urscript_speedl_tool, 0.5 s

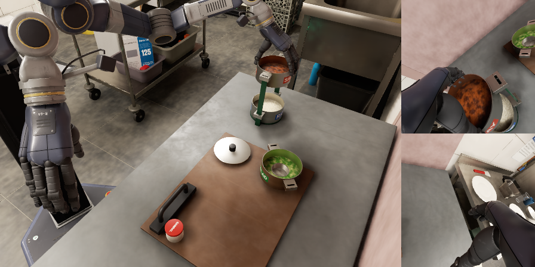R -223 423 328, 0 100 0, 17 0 -99, 96, tips 15 -12 123, 21 106 124, 4 106 125, -13 107 122, -28 104 102. L 237 533 864, 1 100 1, -83 0 56, 96, tips 16 14 122, 21 -112 120, 4 -111 124, -12 -107 121, -28 -104 102. Base. Camera 738, 0 70 72, 100 1 0

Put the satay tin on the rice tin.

speedl(in_tool([0.000, 0.000, 0.000, 0.00, 0.00, 0.00]), a=5) # right
rq_move(0) # right
set_thumb([0.000, 0.000, 0.000]) # right
set_index([0.000, 0.000, 0.000]) # right
set_middle([0.000, 0.000, 0.000]) # right
set_ring([0.000, 0.000, 0.000]) # right
set_little([0.000, 0.000, 0.000]) # right
speedl(in_tool([0.002, 0.000, 0.160, 0.00, 0.00, 0.00]), a=5) # left
rq_move(1) # left
set_thumb([-0.003, 0.001, 0.000]) # left
set_index([-0.001, -0.003, -0.002]) # left
set_middle([0.000, 0.000, 0.000]) # left
set_ring([0.000, 0.000, 0.000]) # left
set_little([0.000, 0.000, 0.000]) # left
set_base([0.000, 0.000, 0.000])
